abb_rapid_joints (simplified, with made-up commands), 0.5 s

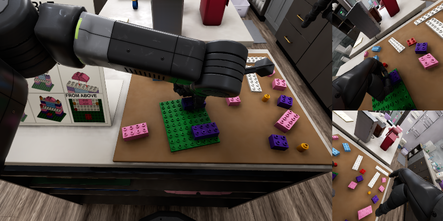R joints 134 63 -85 109 -91 92 -134, 480 -288 225, 0 0 -100, 100 0 0, 72, tips 15 -12 123, 15 105 124, 7 44 74, -10 40 66, -22 39 60. L joints 117 4 -98 103 69 -94 113, 474 -64 35, 1 -1 -100, -97 -25 -1, 0, tips 17 -36 105, 19 -53 107, 6 -44 74, -10 -40 66, -21 -39 59. Torso joints 167. Base. Head 2 42. Camera 167 1 388, 60 3 -80, 3 -100 -1
T_ROB_R: MoveAbsJ [133.5,62.9,-84.7,109.4,-91.4,92.2,-133.8], v10, fine, tool0;
T_ROB_R: g_MoveTo 71.9;
T_ROB_R: Set_thumb [15.1,-12.3,123.0];
T_ROB_R: Set_index [15.1,105.4,123.7];
T_ROB_R: Set_middle [6.5,43.8,74.0];
T_ROB_R: Set_ring [-9.8,39.8,65.9];
T_ROB_R: Set_little [-21.6,38.8,60.3];
T_ROB_L: MoveAbsJ [117.2,4.2,-98.0,103.0,69.5,-93.7,112.8], v10, fine, tool0;
T_ROB_L: g_MoveTo 0.0;
T_ROB_L: Set_thumb [17.5,-35.5,105.3];
T_ROB_L: Set_index [19.3,-52.8,106.5];
T_ROB_L: Set_middle [6.1,-43.7,74.1];
T_ROB_L: Set_ring [-9.6,-40.3,65.8];
T_ROB_L: Set_little [-21.0,-38.9,59.2];
Set_torso [167.0];
Set_base [0.0,0.0,0.0];
Set_head [1.9,42.0];

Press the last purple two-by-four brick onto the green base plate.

T_ROB_R: MoveAbsJ [133.5,62.9,-84.7,109.0,-91.4,92.1,-134.1], v10, fine, tool0;
T_ROB_R: Set_thumb [14.9,-12.0,123.1];
T_ROB_R: Set_index [15.4,105.7,124.2];
T_ROB_R: Set_middle [6.6,43.8,73.9];
T_ROB_R: Set_ring [-9.9,39.9,65.8];
T_ROB_R: Set_little [-21.3,38.6,60.6];
T_ROB_L: MoveAbsJ [115.5,3.8,-99.5,103.2,68.2,-93.0,113.7], v30, fine, tool0;
T_ROB_L: g_MoveTo 0.1;
T_ROB_L: Set_thumb [17.4,-39.6,106.2];
T_ROB_L: Set_index [19.1,-51.5,108.1];
T_ROB_L: Set_middle [6.0,-43.7,74.5];
T_ROB_L: Set_ring [-9.6,-40.2,65.0];
T_ROB_L: Set_little [-20.7,-38.9,59.3];
Set_torso [165.7];
Set_head [2.0,42.0];
